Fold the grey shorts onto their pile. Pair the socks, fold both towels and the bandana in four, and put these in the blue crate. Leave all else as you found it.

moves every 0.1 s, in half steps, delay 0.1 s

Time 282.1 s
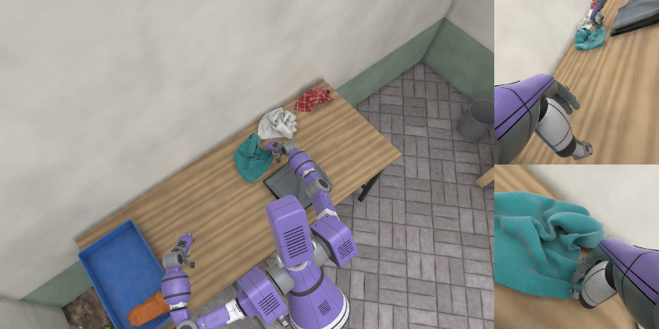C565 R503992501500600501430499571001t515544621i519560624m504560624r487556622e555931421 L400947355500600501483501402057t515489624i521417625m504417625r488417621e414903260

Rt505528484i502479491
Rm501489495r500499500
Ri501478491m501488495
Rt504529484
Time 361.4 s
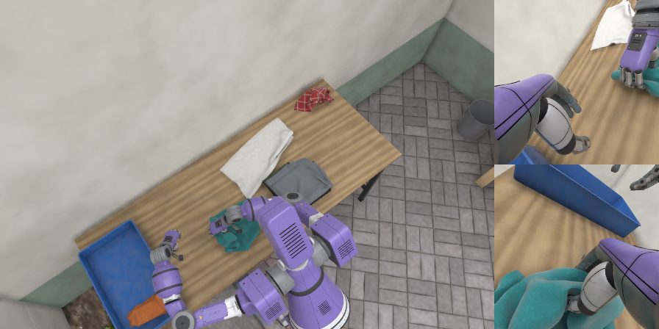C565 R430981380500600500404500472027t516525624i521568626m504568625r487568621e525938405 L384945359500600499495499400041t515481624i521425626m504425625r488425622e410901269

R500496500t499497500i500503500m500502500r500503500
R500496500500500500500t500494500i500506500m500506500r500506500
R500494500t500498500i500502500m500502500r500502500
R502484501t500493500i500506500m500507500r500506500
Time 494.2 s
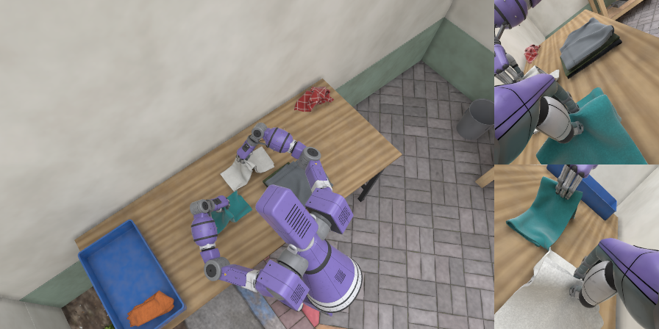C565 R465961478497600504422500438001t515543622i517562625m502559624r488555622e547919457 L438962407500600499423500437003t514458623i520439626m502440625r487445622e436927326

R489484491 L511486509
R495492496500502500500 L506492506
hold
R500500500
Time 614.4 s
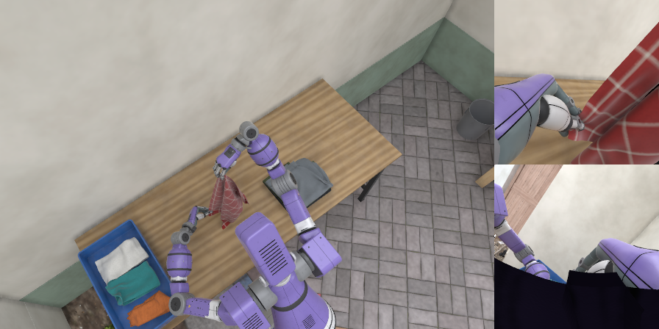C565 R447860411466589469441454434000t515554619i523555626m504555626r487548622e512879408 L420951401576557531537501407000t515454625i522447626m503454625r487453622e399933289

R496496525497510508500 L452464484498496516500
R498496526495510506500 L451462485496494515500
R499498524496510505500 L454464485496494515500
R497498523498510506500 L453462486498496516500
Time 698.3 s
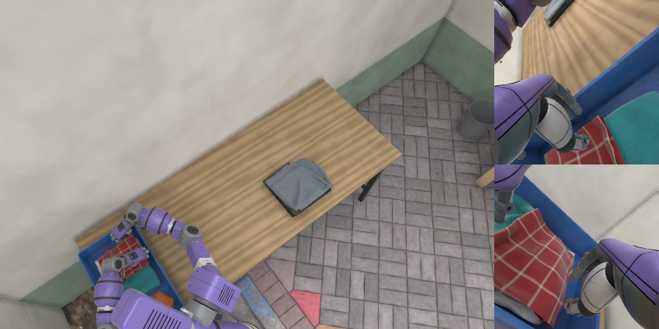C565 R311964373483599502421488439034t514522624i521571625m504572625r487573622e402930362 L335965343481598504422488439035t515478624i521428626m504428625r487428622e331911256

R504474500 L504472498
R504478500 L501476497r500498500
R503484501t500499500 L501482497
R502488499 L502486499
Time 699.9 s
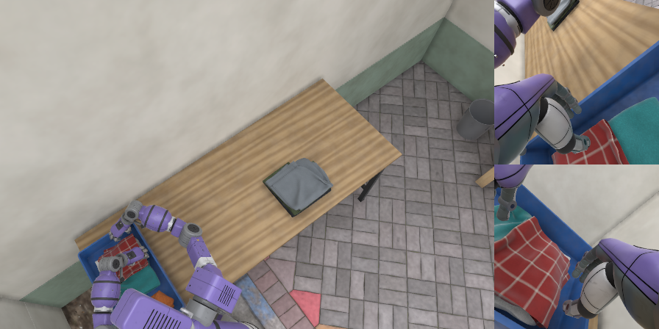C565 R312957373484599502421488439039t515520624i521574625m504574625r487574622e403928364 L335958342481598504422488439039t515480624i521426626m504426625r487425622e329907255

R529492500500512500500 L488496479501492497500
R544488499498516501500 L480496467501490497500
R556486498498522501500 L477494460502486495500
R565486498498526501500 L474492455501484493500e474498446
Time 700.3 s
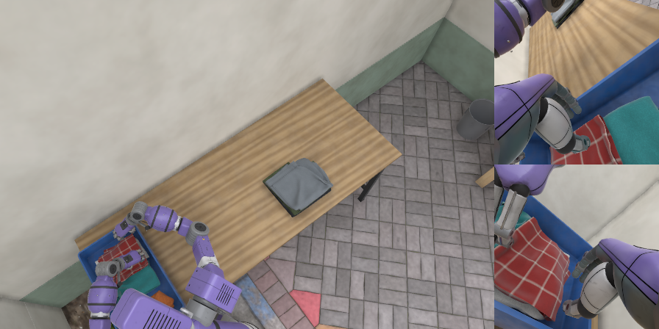C565 R319955373483599504416488447039t515520624i521574625m504574625r487574622e411930366 L332957337483598504426490434039t515480624i521426626m504426625r487425622e326907250

R571484500497526499500 L471492452501482493500e475496443
R571482500496526500500 L470492450501482493500e478500440
R570482498496528500500e587484516 L470494450501482493500e483502440
R571482500498528501500 L470492450501482493500
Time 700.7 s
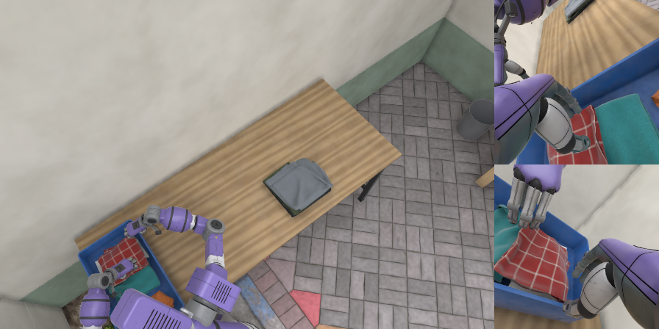C565 R334952373484599505407486466039t515520624i521574625m504574625r487574622e430932370 L326955327488599503435494425039t515480624i521426626m504426625r487425622e321907237

R573480501498528501500 L469492448501480493500
R572482499497528499500 L469494448502480495500
R570484498497528499500 L470494450502482495500
R571484500496528500500 L470492450501482493500
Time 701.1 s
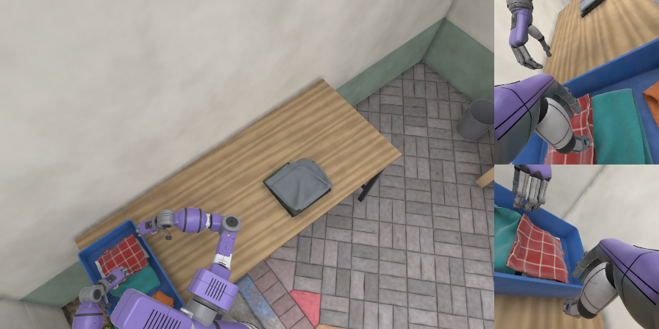C565 R350948373485599508402486487039t515520624i521574625m504574625r487574622e449925372 L319953316492600503446498416039t515480624i521426626m504426625r487425622e318908224

R568482499497526499500e577462490 L473492451501482493500
R561484498497522499500 L474494455502484495500
R552488498497520499500 L476496463502488495500e501494460
R540492501499516498500 L483496473500490496500
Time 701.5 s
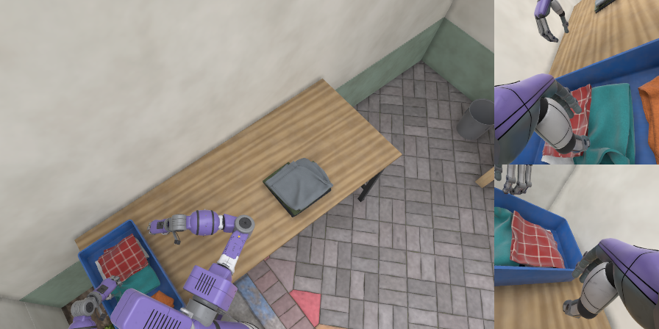C565 R364944372485599509401485506039t515520624i521574625m504574625r487574622e465918370 L314952305496600504457502410039t515480624i521426626m504426625r487425622e318908212

R529496502499512498500 L487496482499492498500
R516500501 L493498490
L498500496
hold
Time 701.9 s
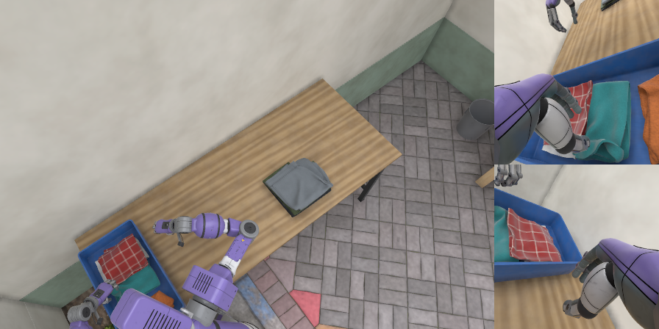C565 R369943372486599509402485513039t515520624i521574625m504574625r487574622e470923366 L311951302497600504461503408039t515480624i521426626m504426625r487425622e318907208

hold
L501506497498504501500
L502514495497510504500
L505522491494514505500
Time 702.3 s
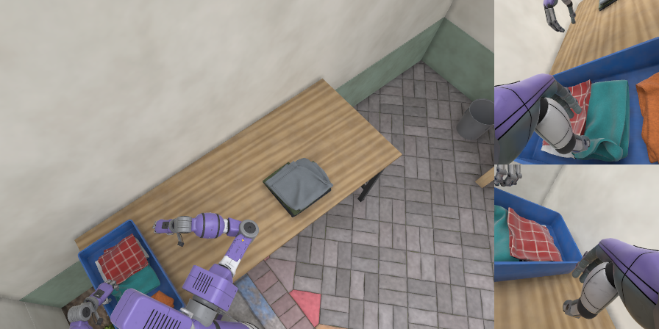C565 R369943372486599509402485513039t515520624i521574625m504574625r487574622e469923366 L311952301496600503459501409039t515480624i521426626m504426625r487425622e318907208

L507528490492516506500
L507534490491520509500
L505536491489522510500t500502500i500498500m500498500r500498500
L505536491489522510500t500503500i500497500m500497500
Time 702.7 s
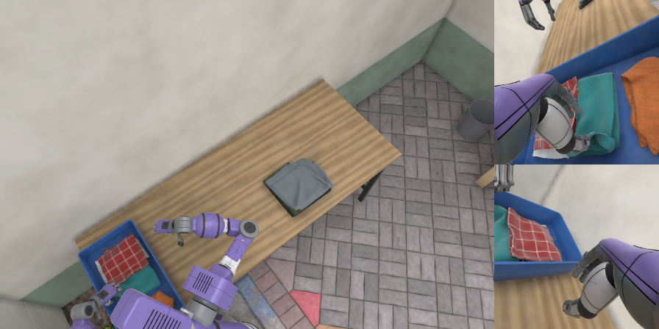C565 R369943372486599509402485513039t515520624i521574625m504574625r487574622e469923366 L312959299491600498447493415039t515480624i521426626m504426625r487425622e318909209

L505536491491520509500r500498500
L504536494491520509500
L503536496493518508500
L501536497495510504500
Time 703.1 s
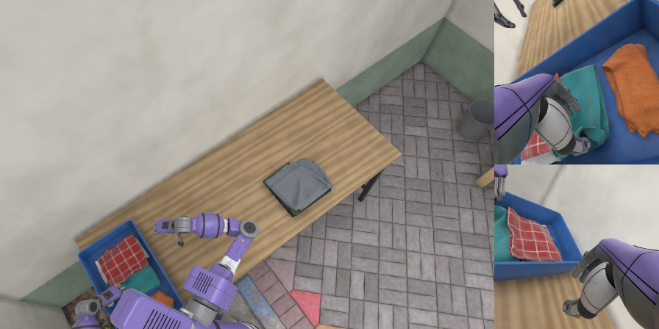C565 R369943372486599509402485513039t515520624i521574625m504574625r487574622e469923366 L313966297484598493436484425044t514483624i521424626m504423625r487423622e318911213

L501538497497504504500e501510506
L500536500e501508502
L500536500
L500532500
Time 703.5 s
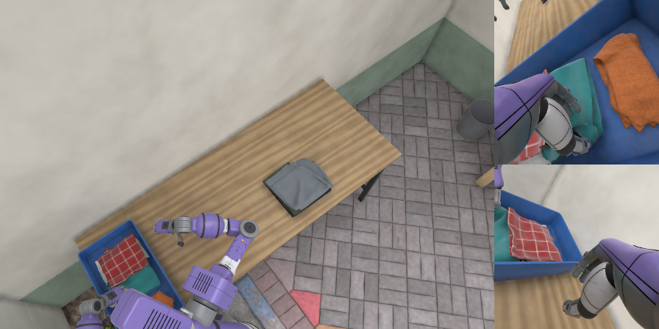C565 R369943372486599509402485513039t515520624i521574625m504574625r487574622e469924366 L313975297481598492434481427044t514483624i521423626m504423625r487423622e319913215

L499528498
L500522500
L500514500
L500508500
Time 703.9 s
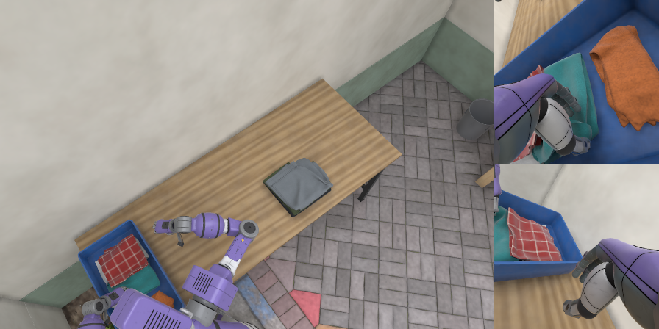C565 R369943372486599509402485513039t515520624i521574625m504574625r487574622e469923366 L313980297481598492434481427044t514483624i521423626m504423625r487423622e320916215

hold
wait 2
Lt501497500i500502500m500501500r500505500
L499500498t501491499i500506499m500503499r500506500
L498500496t500495500i500505500m500505500r500504500
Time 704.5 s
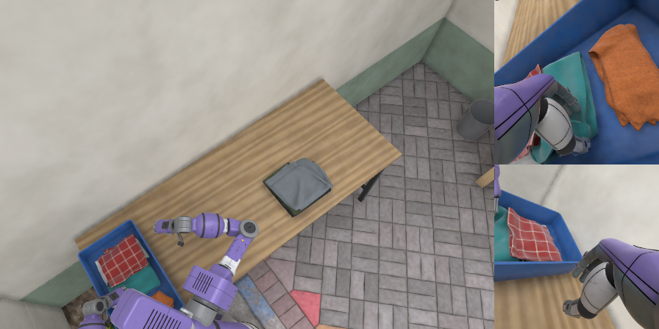C565 R369943372486599509402485513039t515520624i521574625m504574625r487574622e469923366 L313981297481598492434481427044t515483624i521424626m504423625r487424622e320917215

Lt501491499i500506499m500503500r500504500
L499500498t502478494i499513497m500507498r500504500
L496500497t504464486i499521493m500511496r500505500
Lt504467485i499520493m500512496r500504500
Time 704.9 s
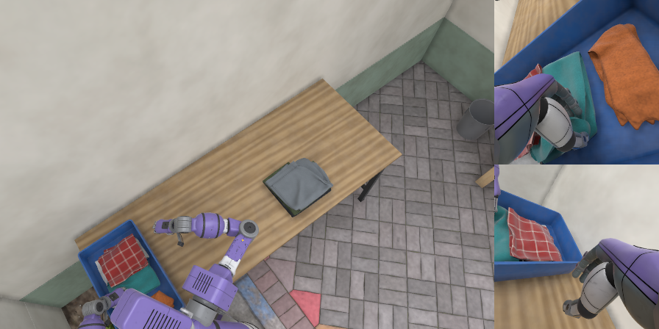C565 R369943372486599509402485513039t515520624i521574625m504574625r487574622e469924366 L313981296481598492434481427025t516470623i521433624m504428625r487430622e320917215

Lt502479490i500514495m500510498r500505500
L498500496i500515495m500507499r500504500
Lt502481491i500516495m501505500r500505500
L498500496t502480489i499518494m501506499r500505500
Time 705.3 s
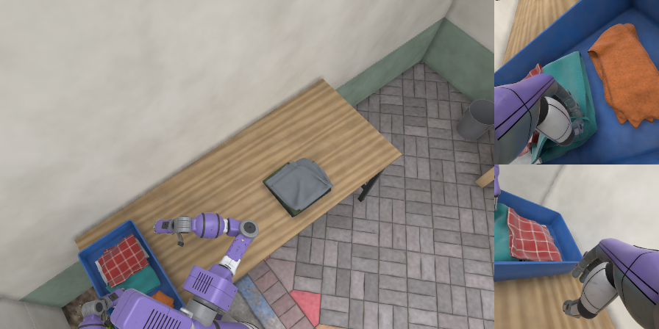C565 R369943372486599509402485513039t515520624i521574625m504574625r487574622e469924366 L312981296481598492434481427000t517454619i521439623m504440622r487436622e320917214

Lt502478488i499520493m501506498r500505500
L497500499t502477488m500507498r500504500
L496500497i500521492
Lt503476487m500507498r500503500
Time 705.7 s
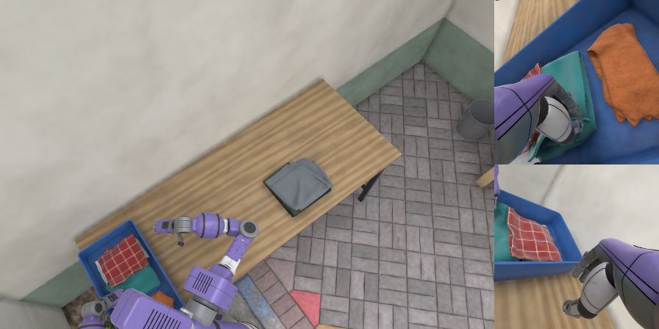C565 R369943372486599509402485513039t515520624i521574625m504574625r487574622e469924366 L312981295481598492434481427000t517455620i520440624m505442623r487441622e320917214

Lt503475486i500523491m500508497
L499500498r500503500
Lt503474485m500508497
Lt504474485i504523490
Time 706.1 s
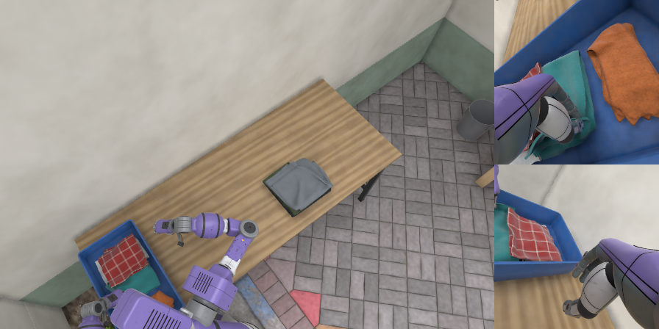C565 R369943372486599509402485513039t515520624i521574625m504574625r487574622e469924366 L311981295481598492434481427000t516454620i516441625m504444623r487444622e320917214

Lt504473485r500501499
Li503524490r500501500
Li499525489m501505498r500502500
Lt501473484
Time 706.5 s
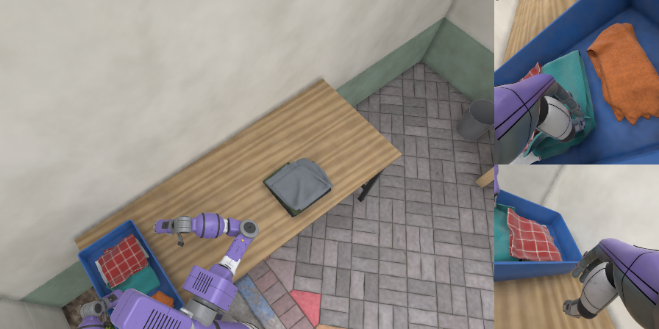C565 R369943372486599509402485513039t515520624i521574625m504574625r487574622e469924366 L311981295481598492434481427000t520454621i521440625m504448622r487446622e320917214

Lm501505498
L499500498i500526489
L499500494
L499502489t501472484r500501500
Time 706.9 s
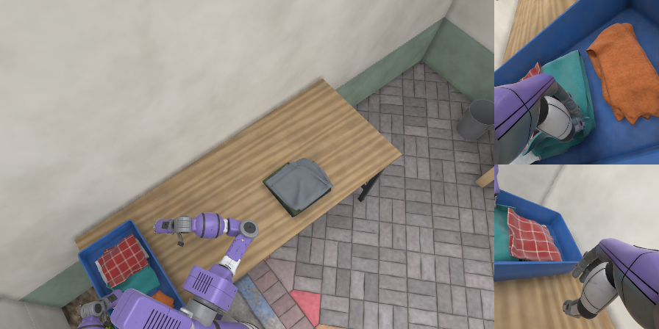C565 R369943372486599509402485513039t515520624i521574625m504574625r487574622e469924366 L311981295481598492434481427000t519454621i521440626m505448622r487447622e320917214

L501502488
L500502487t501471483i498526488m500506497
L499502485i498527488r500502499
L498502486
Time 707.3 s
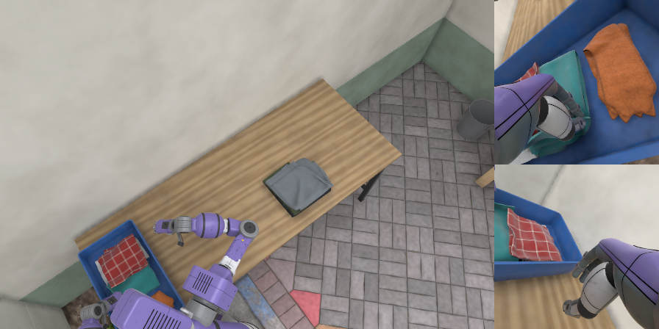C565 R369943372486599509402485513039t515520624i521574625m504574625r487574622e469924366 L311981292481598492434481427000t520454621i521440626m504448623r487448622e320917211

L499502487
L499500489
L499500489t502471482
L500500491
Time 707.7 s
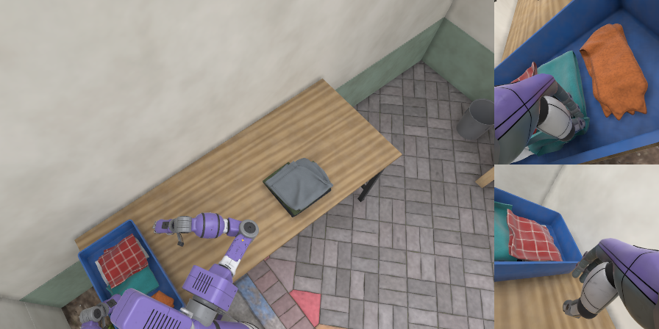C565 R369943372486599509402485513039t515520624i521574625m504574625r487574622e469924366 L311982289481598492434481427000t519454621i520440626m504448622r487449621e320917208

L500502496
hold
L500500500
hold
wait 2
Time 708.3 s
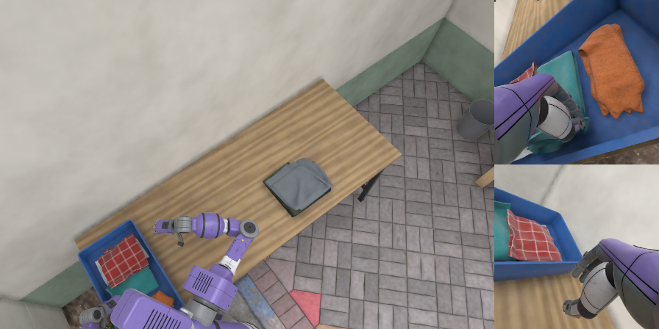C565 R369943372486599509402485513039t515520624i521574625m504574625r487574622e469924366 L311982288481598492434481427000t519454621i520440626m504449622r487449621e320917207

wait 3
L502500499t501471483
L503500501500498500500t500479489i500521491m500503499r500499500
Lt498497498i500510496m500497501r500495500
Lt496513503i500499499m500490503r501491500
Lt494515503i499498499m500489503r500491500
Lt495516503m500490502r500493500
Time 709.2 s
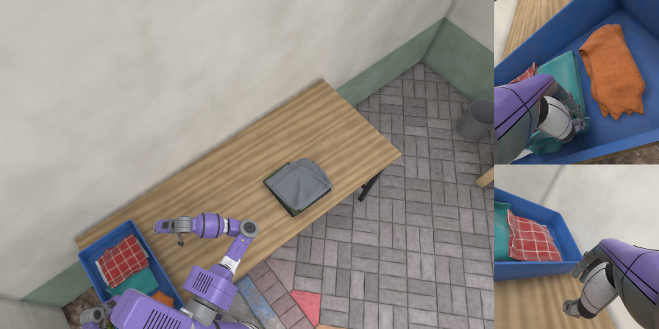C565 R369943372486599509402485513039t515520624i521574625m504574625r487574622e469923366 L311982288481598492434481427000t519456622i521440626m504446624r487445621e320917207

Lt498508501m500497500
Lt500501500
Lt501500500i500497500m500499500r500497500
Lt501501500m500498500r500497500
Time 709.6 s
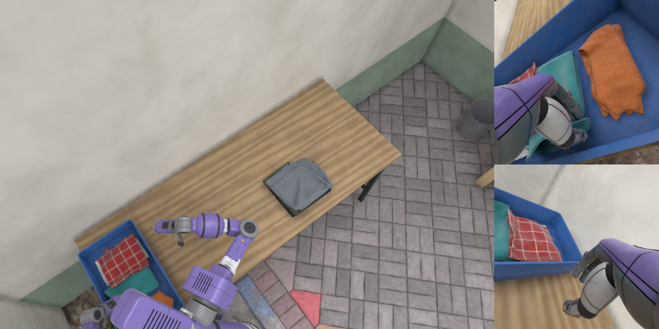C565 R369943372486599509402485513039t515520624i521574625m504574625r487574622e469923366 L311982288481598492434481427017t514470625i521438625m504437625r487438621e320917207

L502498499t500502500i500497500
hold
hold
L500496500
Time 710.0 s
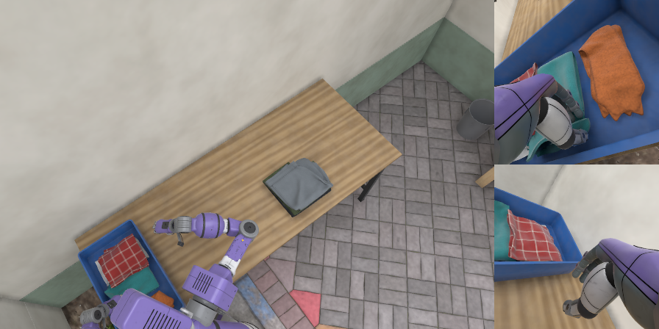C565 R369943372486599509402485513039t515520624i521574625m504574625r487574622e469924366 L312982288481598492434481427021t515471625i521435625m504435625r487435621e320917207

L497488499t500502500i500498500m500497500r500497500
L496474497t500503500i500497500
L496462495e496476491
L496456495502498499500e495474489
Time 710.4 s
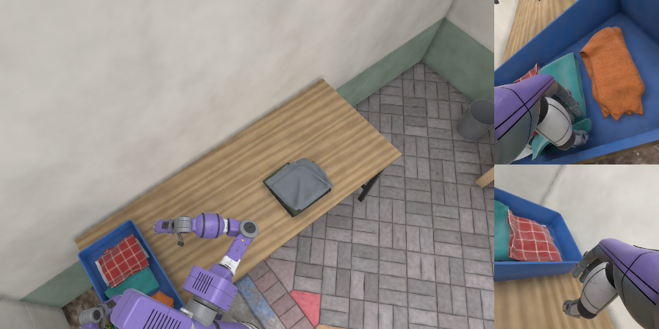C565 R369943372486599509402485513039t515520624i521574625m504574625r487574622e469924366 L311979288481598492434481427024t515473625i521433625m504433625r487433621e320916207

L498458496502496499500t500502500i500498500m500498500r500498500
L501460497503490496500
L501462497505486496500m500498500
L502462499507482497500
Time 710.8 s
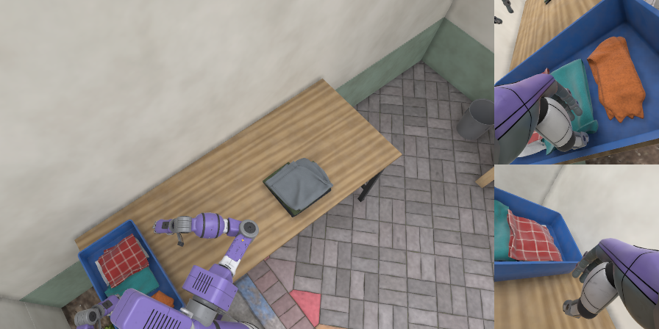C565 R369943372486599509402485513039t515520624i521574625m504574625r487574622e469923366 L311969287483598493437483424029t515475624i521431625m504431625r487431621e319911204

L504462498507482497500t500502500i500498500m500498500r500498500
L505462497506484495500t500503500m500498500r500497500
L506464499505484496500i500498500m500498500
L506462499505484496500
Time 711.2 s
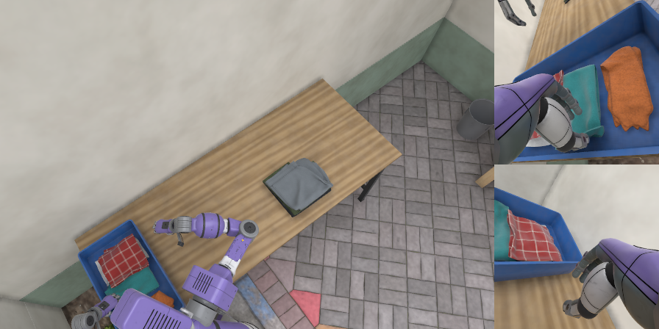C565 R369943372486599509402485513039t515520624i521574625m504574625r487574622e469923366 L312961287486599496447489416032t515477624i521429625m504429625r487429621e319909199

L508464498506484495500
L508468498505484497500e502482481
L509472500505486497500t500502500i500498500m500498500r500498500
L507478501504492498500i500497500
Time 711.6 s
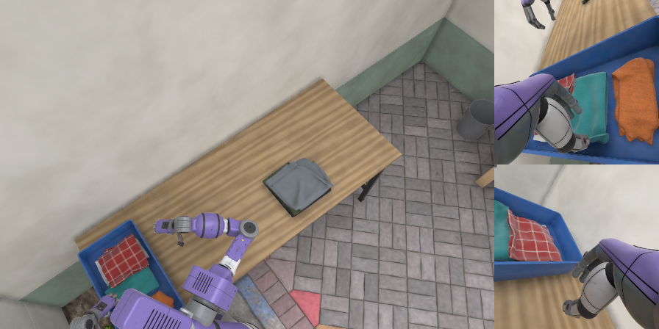C565 R369943372486599509402485513039t515520624i521574625m504574625r487574622e469923366 L314953287489599498458494410035t515478624i521428625m504428625r487427621e320906195

L504486500501494497500m500498500
hold
hold
hold
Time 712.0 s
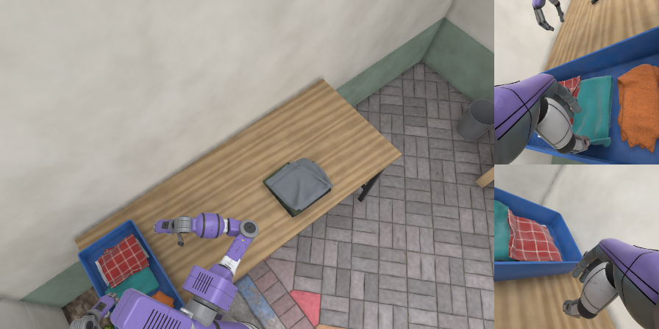C565 R369943372486599509402485513039t515520624i521574625m504574625r487574622e469923366 L315950287491600499462496408039t514480624i521425625m504426625r487425621e320904194

R502498499 L500496491502494499500
Rt500497500i500503500m500503500r500503500 L500492482503488501500t501503500i500498500m500498500r500498500
R503496496t500496500m500504500r500504500 L497486470503484501500t501504500i500497500m500496500r500496500
R503494496t500497500m500503500r500503500 L496482464504480498500t500502500i500499500m500498500r500498500
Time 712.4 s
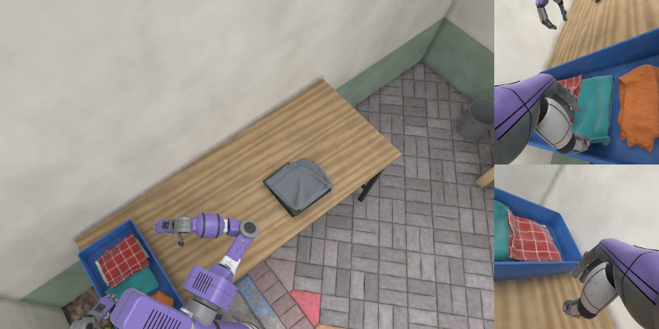C565 R369942372486599509402485513040t515519624i521575625m504575625r487575622e469923366 L315949285491600500466496406040t515480624i521425625m504425625r487425622e321904191

R503494496t500496500i500504500m500504500r500504500 L496480458504474498500t500505500i500496500m500495500r500495500
R503494496t500498500i500502500m500502500r500502500 L497480455504472498500t500502500i500498500m500498500r500498500
R503494496t500494500i500506500m500505500r500505500 L497478455504472500500t500506500i500494500m500494500r500494500
R503494496t500498500i500502500m500502500r500502500 L498478453504472500500t500502500i500498500m500499500r500499500
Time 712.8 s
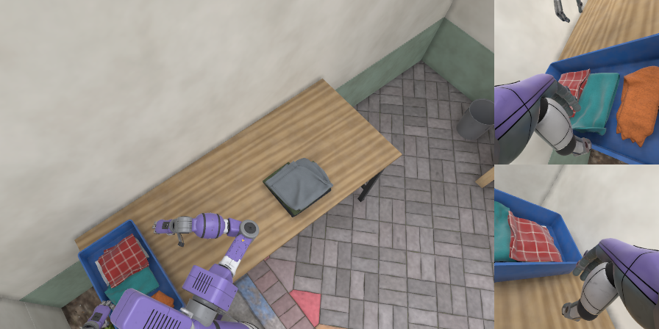C565 R370941372486599509402485513049t515515624i521579625m504579626r487580622e470923366 L314945277491600501484499401049t515485624i521421625m504421625r487420621e325902180

R503494496t500494500i500506500m500506500r500506500 L498480453504474498500t500507500i500494500m500494500r500494500
R503494496t500498500i500502500m500502500r500502500 L496480453504472498500t500502500i500498500m500499500r500498500
R503494496t500493500i500506500m500507500r500507500 L497478455502472499500t500507500i500493500m500493500r500493500
R502494495t500498500i500501500m500501500r500502500 L496478453502472499500t500502500i500498500m500498500r500498500
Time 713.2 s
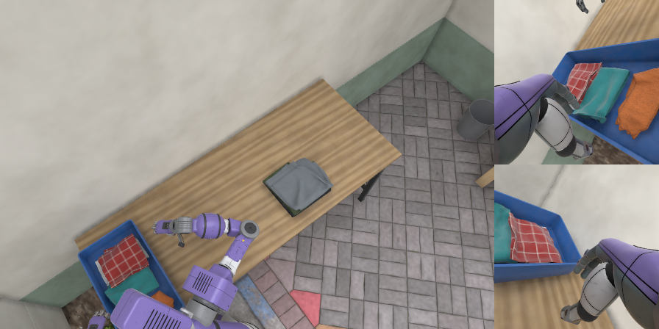C565 R370940371486599509402485513059t515510624i521584625m504584626r487584622e470923366 L313940266492600502505503400059t515490625i521416625m504416625r487416622e331899169

R502494495t500493500i500506500m500506500r500506500 L496478453504474500500t500507500i500493500m500493500r500493500
R503494496i500505500m500505500r500505500 L497478455504474500500
R503494496 L497482461502476499500
R504496498m500501500r500501500 L497486466502478499500t500503500m500498500
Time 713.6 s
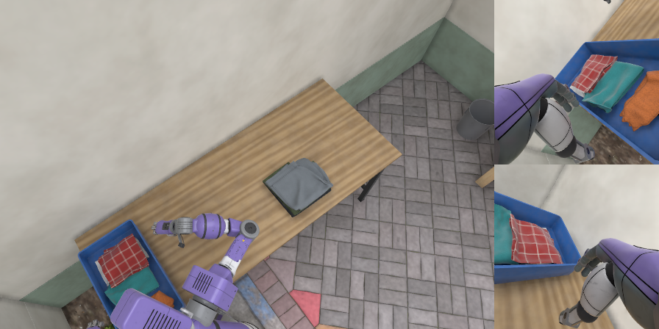C565 R371939370486599509402485513070t515504624i521589625m504590626r487590622e470923366 L312936256491600503525506403071t515496625i522410626m504410625r487409622e339897159

R502496499t500496500i500504500m500503500r500503500 L497488475502484499500t500504500i499497500m500497500r500497500
Ri500503500 L499492483502490499500m500497500
L499496489
R500500500 Li500499500
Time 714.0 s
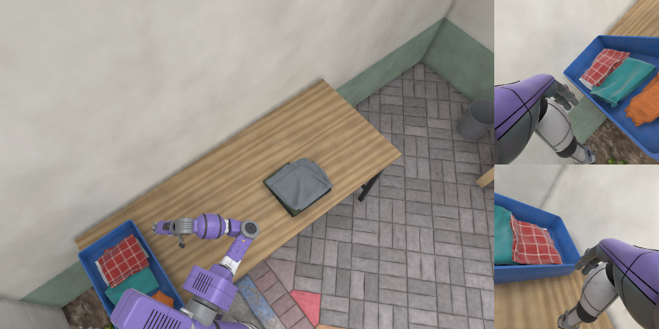C565 R371938370486599509402485513078t515500624i521594625m504593626r487594622e470923366 L312933251491600504537507407078t515500625i521407626m504407625r487406622e344895155

L500500500
hold
hold
hold
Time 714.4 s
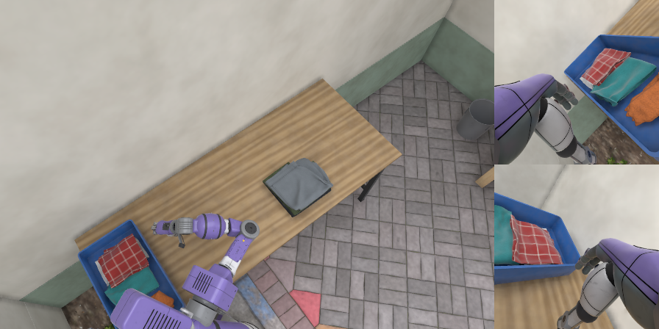C565 R371938370486599509402485513080t515499624i521594625m504594626r487594622e470923366 L312933250491600504538507408080t515501625i521406626m504406625r487406622e344895154

hold
hold
hold
hold
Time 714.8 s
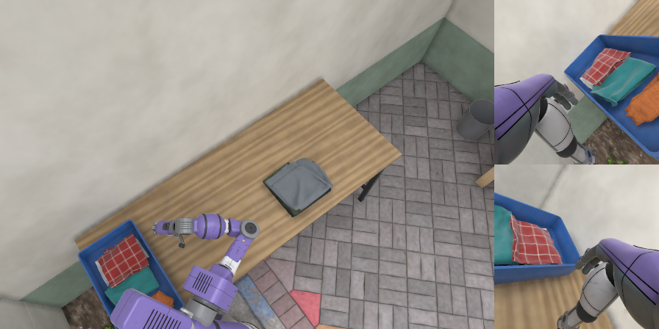C565 R371938369486599509402485513080t515499624i521594625m504594626r487594622e470923366 L312933250491600504537507408080t515501625i521406626m504406625r487406622e344895154

done
